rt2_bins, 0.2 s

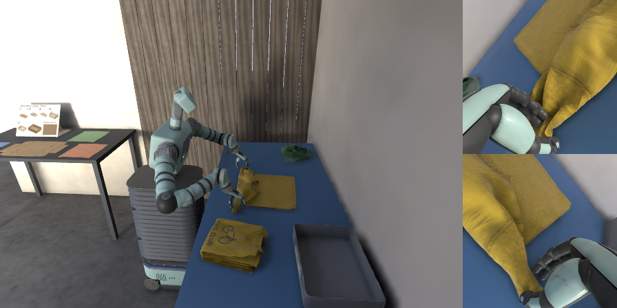R 446 -298 29, -14 0 -99, 99 5 -14, 26, tips 13 20 104, 18 59 105, 3 59 105. L 448 137 27, -13 1 -99, -99 5 13, 26, tips 13 -20 104, 17 -59 105, 4 -59 105. Base. Camera 550 -1417 848, -10 90 -42, 100 10 -2

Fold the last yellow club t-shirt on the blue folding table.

0 128 124 127 128 128 128 173 128 128 128 128 128 128 128 128 128 128 131 128 128 128 128 173 128 128 128 128 128 128 128 128 128 128 128 128
